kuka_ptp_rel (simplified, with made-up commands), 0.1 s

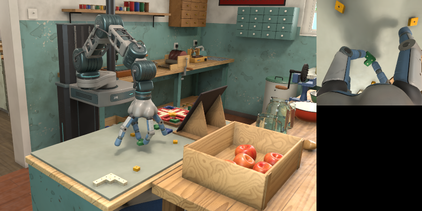R joints 66 -54 45 82 0 53 3, 579 -251 59, 0 0 -100, 96 -27 0, 31, tips 0 -26 157, 105 0 152, 0 24 157, -105 0 152. Torso joints 588. Base. Camera 1306 -1052 507, -61 74 -28, 77 64 3

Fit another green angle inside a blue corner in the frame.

PTP_REL {A1 -0.05, A2 -2.52, A3 -1.92, A4 3.26, A5 -0.33, A6 -1.45, A7 1.07}
GRIP(16.8)
